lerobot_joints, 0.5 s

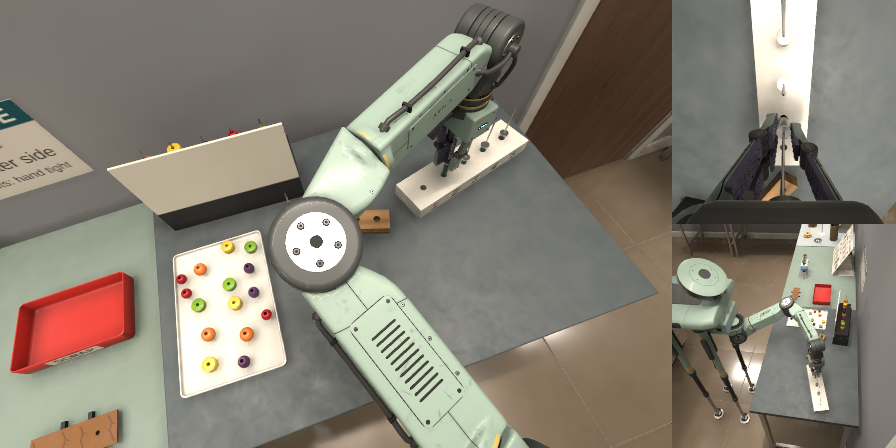R joints -28 110 86 91 -110 -93 12, 727 -182 949, 0 0 -100, -97 -23 0, 16. Torso joints 618. Base. Camera 382 125 1486, 48 -8 -88, -34 -94 -10
{"j1.pos": -27.9, "j2.pos": 109.9, "j3.pos": 86.0, "j4.pos": 90.8, "j5.pos": -110.0, "j6.pos": -93.4, "j7.pos": 12.4, "grip.pos": 13, "t1.pos": 617.6, "forward.pos": 0.0, "left.pos": 0.0, "turn_left.pos": 0.0}

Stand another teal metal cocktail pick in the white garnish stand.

{"j1.pos": -27.9, "j2.pos": 108.8, "j3.pos": 86.6, "j4.pos": 91.6, "j5.pos": -108.9, "j6.pos": -92.6, "j7.pos": 12.0, "grip.pos": 10, "t1.pos": 617.6, "forward.pos": -0.1, "left.pos": 0.1, "turn_left.pos": 0.0}
